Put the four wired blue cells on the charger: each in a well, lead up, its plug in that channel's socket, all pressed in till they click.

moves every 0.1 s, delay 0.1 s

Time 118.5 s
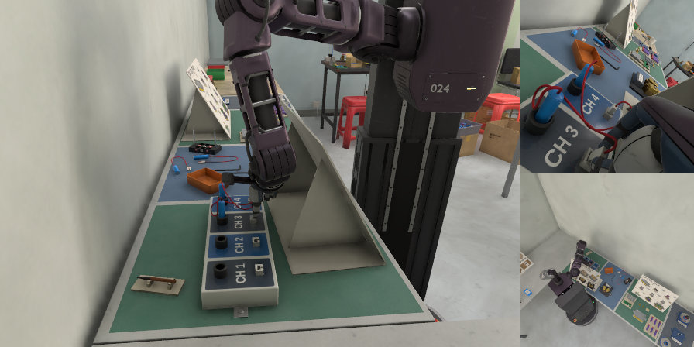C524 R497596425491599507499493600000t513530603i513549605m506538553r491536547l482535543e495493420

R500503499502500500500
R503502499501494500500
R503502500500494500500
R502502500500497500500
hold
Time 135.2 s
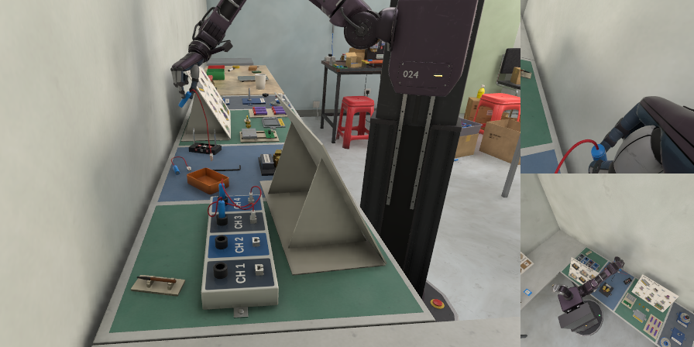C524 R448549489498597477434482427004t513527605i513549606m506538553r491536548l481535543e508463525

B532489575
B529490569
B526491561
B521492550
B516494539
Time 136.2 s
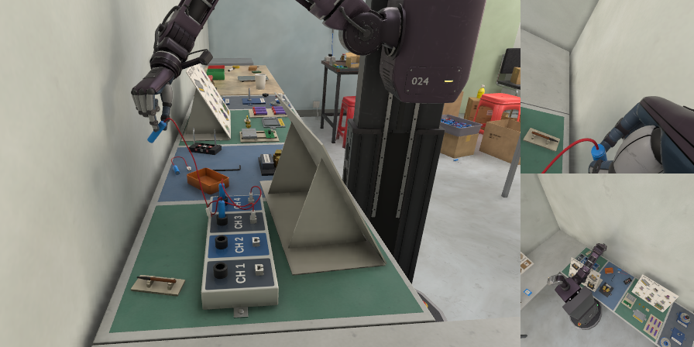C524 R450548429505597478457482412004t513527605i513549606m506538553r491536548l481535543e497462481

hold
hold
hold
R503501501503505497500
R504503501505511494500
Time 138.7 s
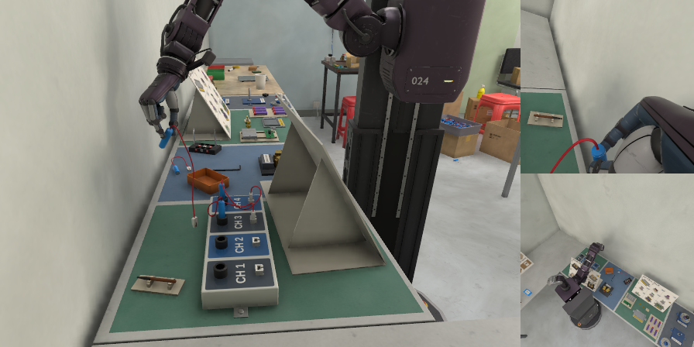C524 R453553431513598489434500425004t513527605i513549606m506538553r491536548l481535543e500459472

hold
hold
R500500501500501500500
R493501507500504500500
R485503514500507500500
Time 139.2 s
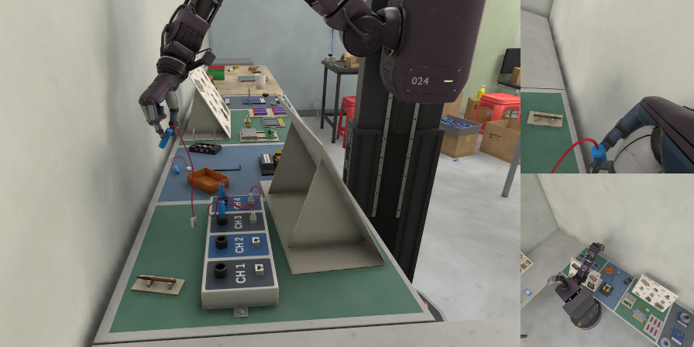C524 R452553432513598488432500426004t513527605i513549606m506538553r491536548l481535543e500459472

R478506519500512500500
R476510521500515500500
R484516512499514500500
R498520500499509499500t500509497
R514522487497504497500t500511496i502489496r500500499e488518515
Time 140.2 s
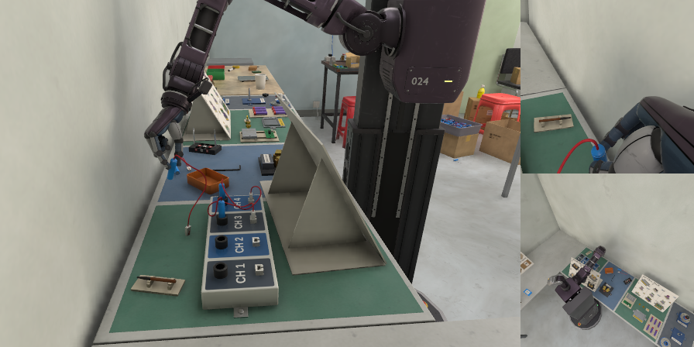C524 R458570423531590469425504434004t512527604i514549606m506538553r491536547l481535543e489477479

R538522464483491482500t501513496i501487495
R538523464484491484500t502515495i502485494l501500499
R535522467488494488500t502517495i503484494
R530522472492496492500t502519494i503483493
R522521479t502519493i503482492
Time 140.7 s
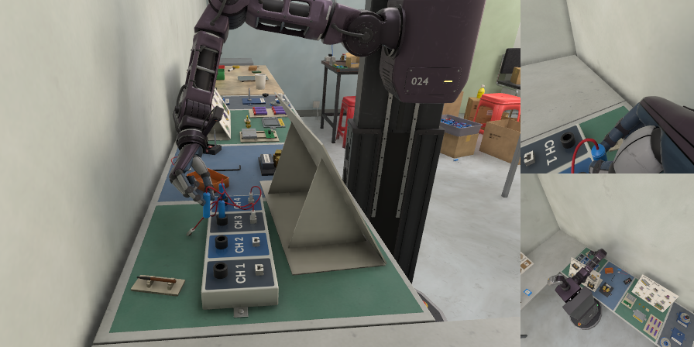C524 R476581406556570456435505425003t512528605i513549606m506538553r491536547l482535543e483497478

R515520487
R508512494i502481492
Rt504512496i495487494
Rt508506499i494491497
Rt509507499i499491497
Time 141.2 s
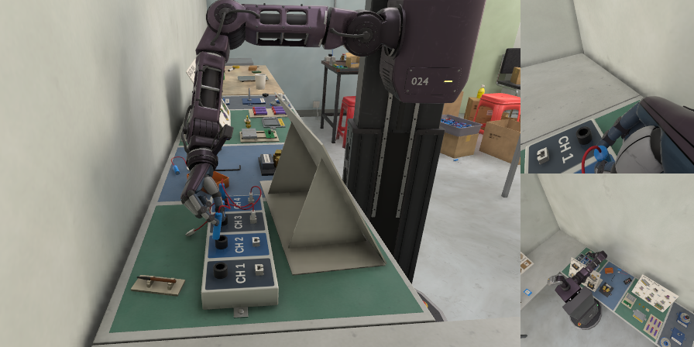C524 R480587403557569456435505424003t510528604i514549606m506538553r491536547l482535543e482504478

Rt507509498
Rt502510497l500500501
hold
hold
hold
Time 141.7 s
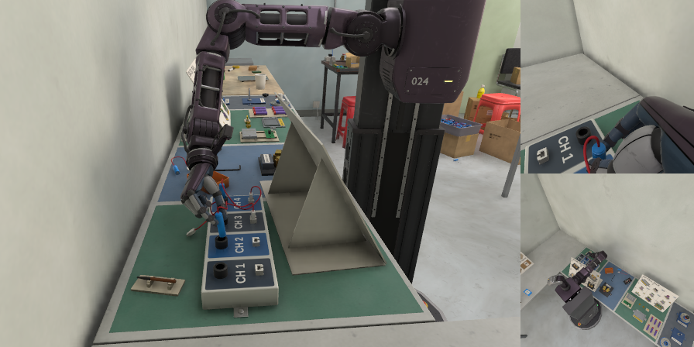C524 R480587403557570456435505424004t515527605i513549606m506537553r491536547l482535543e482504478

hold
R502500500499500503500t499509497
R502501501498500506500
R503502501497500508500
R503503502497500508500
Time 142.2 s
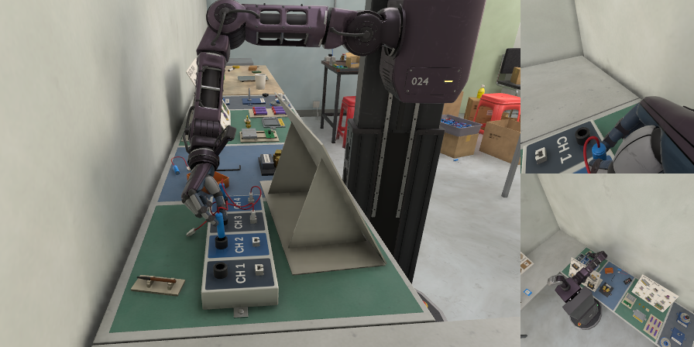C524 R480587403552572454435498424004t514527605i513549606m506537553r491536547l482535543e482504479

R502503501498500506500
R502504500
R501505500
R501505500
R501505500
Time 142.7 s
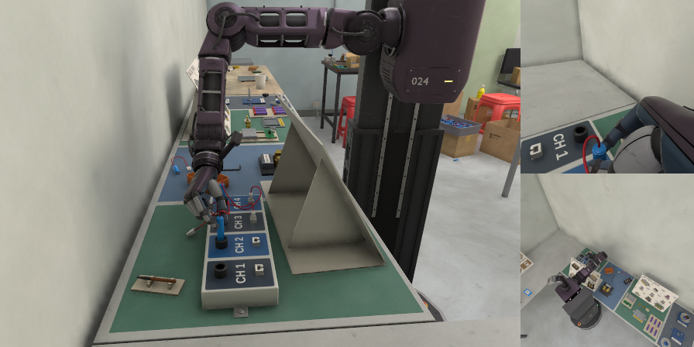C524 R480589403548574452435493424004t514527604i513549606m506537553r491536547l482535543e482506479

R502505500
R501504500t498510497i502490496
R501503500t498512497i502488496
Rt498510497i502490496l500500499
Rt498509497i502491497
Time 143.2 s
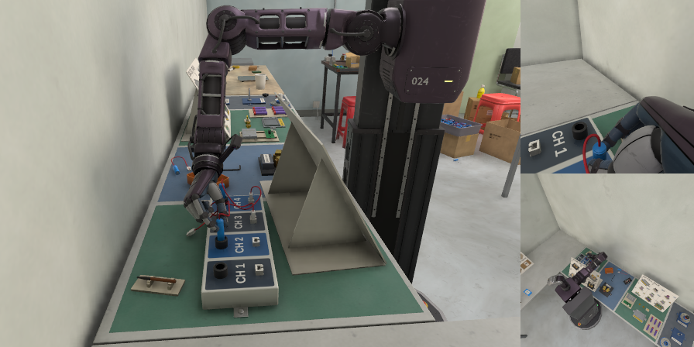C524 R480591403548574452435494424003t514528605i513549606m506537553r491536547l481535543e482507479

Rt498510497i502489496
Rt499505499i501494499
Rt500501500i499500500l500500501
R501499499t500498500i499502500
R501498499t500496500i499504500
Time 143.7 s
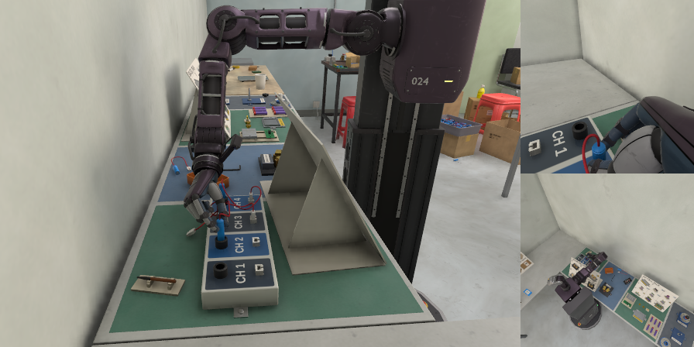C524 R480591403548574453435494424005t515526605i513551606m506537553r491536547l481535543e482507479

R502495499t500496500i500504500
R502491500
R502487500t499500500i500502500m500498503r500500501l500500501
R501485500m500499506r500498505l501498503
R501487499m500500504r500499504l501499503
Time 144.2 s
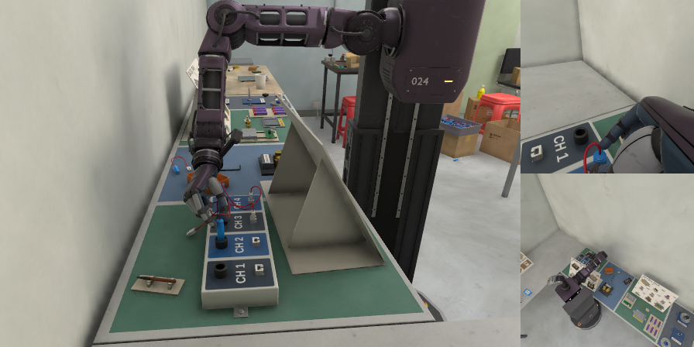C524 R480586403548574453435494424010t514523605i513555606m506536556r491535549l481535544e482503479

Rt499500500m500500503r500498504l501498504
Rm499500502r500498503l501499503
Rr500499503
Rm500500502
Rm500500502l500500501
Rr500501501l500500501
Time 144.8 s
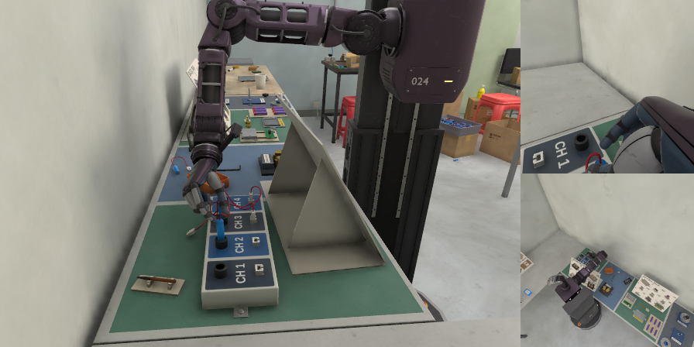C524 R480584403548574453435494424010t513523605i513555606m505536560r491533554l482533549e483501479

R502500501m500500502l500500501
hold
Rm500501501r500500501
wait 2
Rt500506500i501492500
R502499499
Rt499506499i500493499
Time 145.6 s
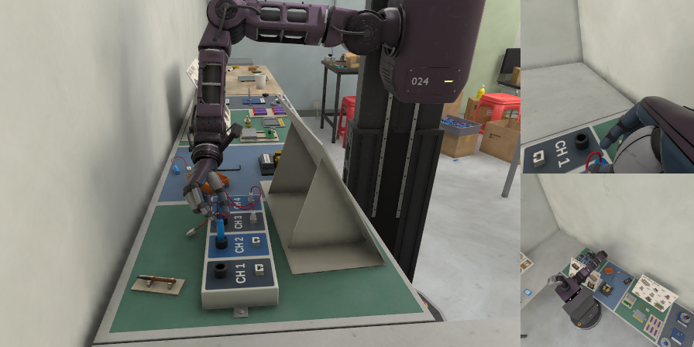C524 R480585403548574453435494424006t513526605i513552606m505537562r491534556l482533550e483501479

Rt500504499i500494498
Rt500503500i500499500
R502500500i500501500
R502501500
hold
R501502500
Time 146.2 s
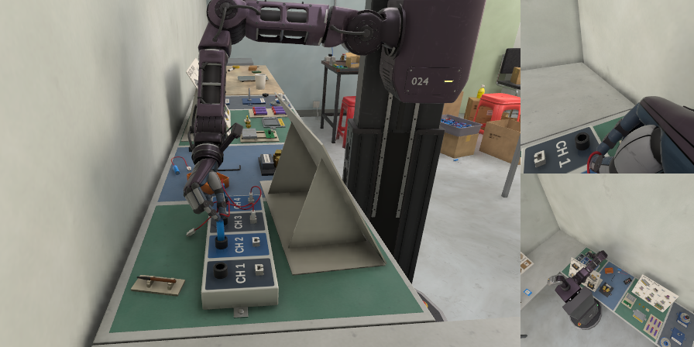C524 R481585403548574453435494424000t513532605i514547605m505537562r491534556l482533550e482501479

R501504499
R502505499
R502506499
R502507500
R501508500t498499500
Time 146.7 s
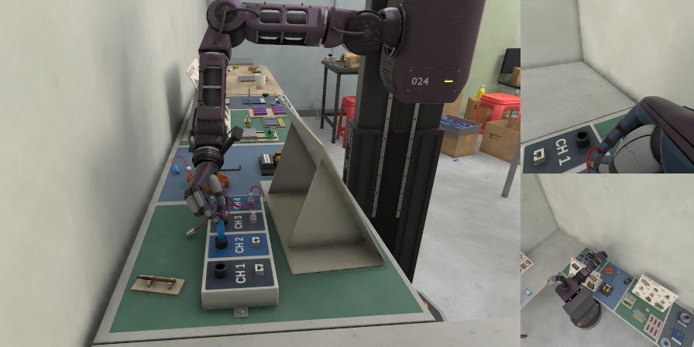C524 R481586403548573452435493424000t515532605i514548605m505537562r491534556l482533550e482504479

R501509500501500500500t497499500
R501511500t495499500
R502513501i499499500
R502513501t493499500
R501513501t492498500
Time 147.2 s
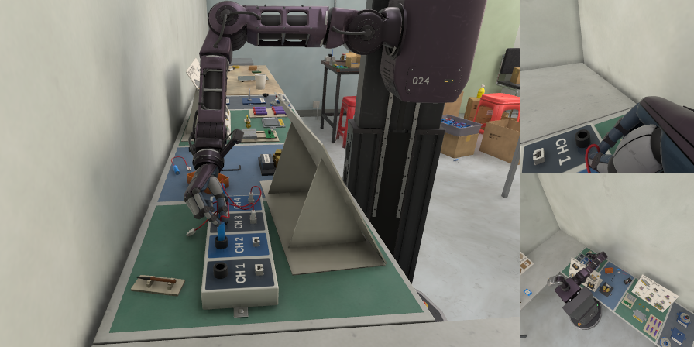C524 R481587402548573451435492424000t517532604i514548606m505537562r491534556l482533550e482505479

Rt491498500i499498500
Rt490498500
Rt489499500
R501512501t488492500i498505500
R502507501t488489499i498508500
R502501500t488488499i498510500
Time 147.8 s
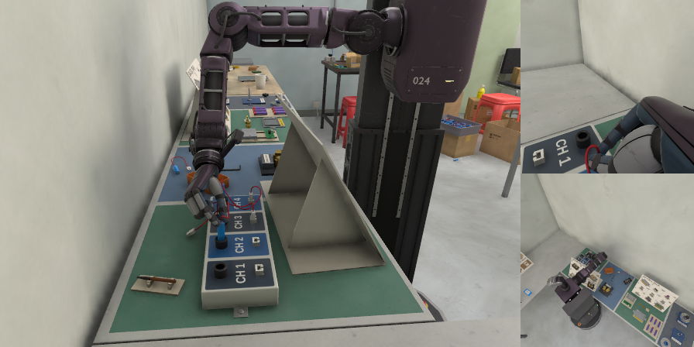C524 R481587402548573451435492424000t516531604i513548605m505537562r491534556l482533550e482505479

R502499499t487488499
R501496498t496495500i500502500
R502495500t505502501i500499500
R501494502t507504501
R500493502t506504501
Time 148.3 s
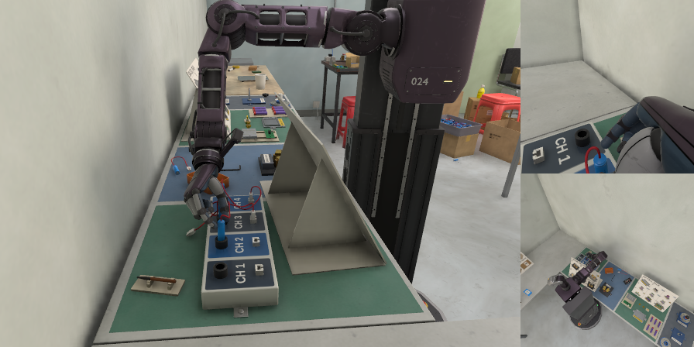C524 R481587402548574453435494424013t508521604i512556606m505537562r491534556l482533550e482503479

R500493502t503502500
hold
hold
hold
Rt501505500i501493500
R502500499
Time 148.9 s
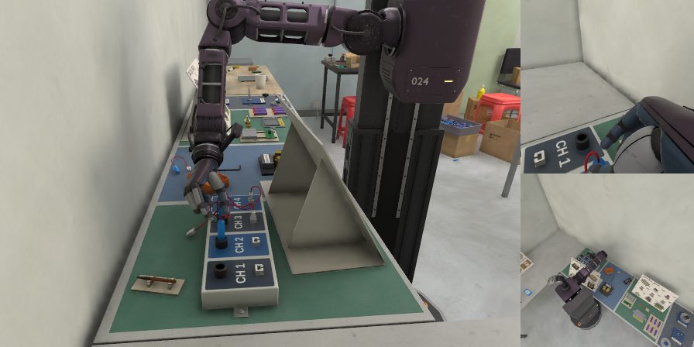C524 R480585403548574453435494424010t512524604i512555606m505537562r491534556l482533550e483501479

R504500498i501493500
R504500498t500504500
R503501499t500503499i501495498
Rt501511496i502488495m500500498r500500498l500500499
R501501500t500502500i500501500m500500501r501500500l501500500
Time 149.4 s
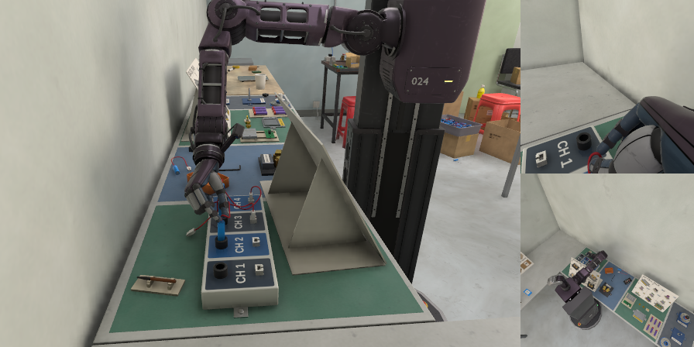C524 R481585402548574453435494424000t513531604i514545605m505537562r491534556l482533550e482502479

R501503500t500499501i500502501m500500501
R501505500t500507498i501494498m500499500r500500499l500500499
R501507500t502516494i503484493m500500497r499500497l500500498
R501506500t501514494i502486494
R501508501t500504499i501495499m500500497r500500498l501500498
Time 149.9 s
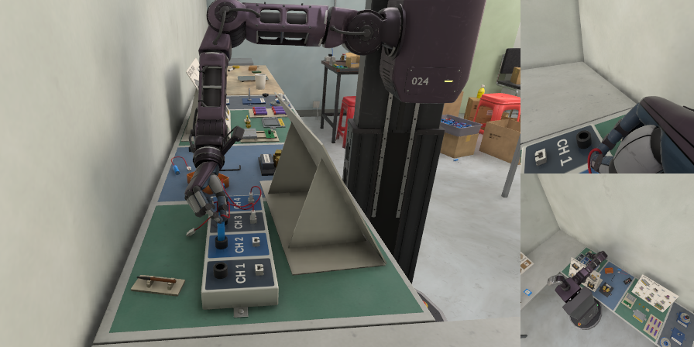C524 R481586402548573452435493424000t514533604i514543604m505537560r492534553l482533548e482504479

R501510501t499503499i500497499m500500497r500500498l501500498
R501511501i499498499r500500498
R501514501t498501500i499499500m500500498l500500498
R501516502i499500500r500501499l500501499
R501516502i499499500m500500501r500501500l500501500
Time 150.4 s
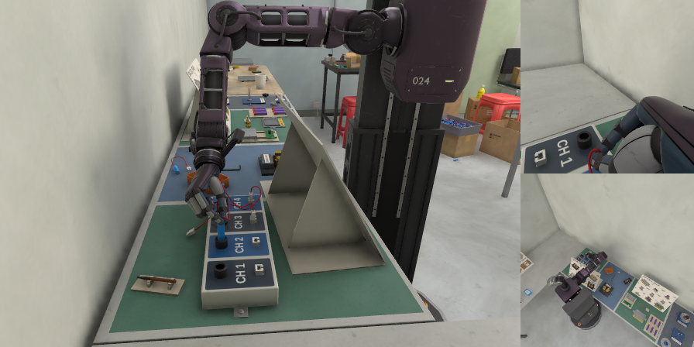C524 R481587402548573451435492424000t516534604i515543605m505537557r492533551l482533546e482506479

Rt497501500i500499500r500501501l500500501
R501510501t497500500m500500502
Ri500501500r500500502l500500502
Rm500500502
R502509501t496500500l500500501
R502503500501500500500t496497500i499505501m500500502r500500501l500500501
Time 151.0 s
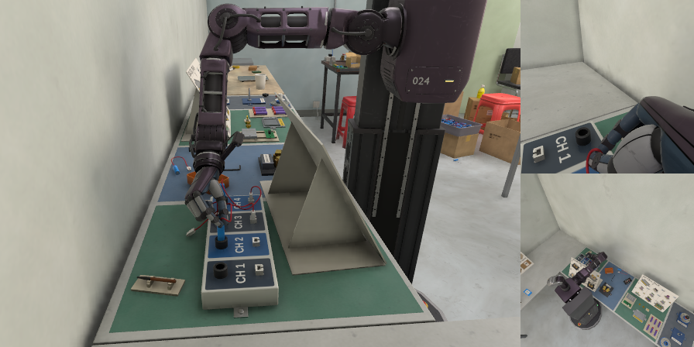C524 R481588402548573451435493424000t517532604i515543604m505537559r492534553l482534548e482507479

R502499500t496491500i498511501m500500502r500500502l500500501
R502498499500500500500t496488501i498514501m500500502l500499502
R501496499t496488501i498513501
R501492501t497491500i499506500m500500501r500500501l500500501
R500488502t499496500
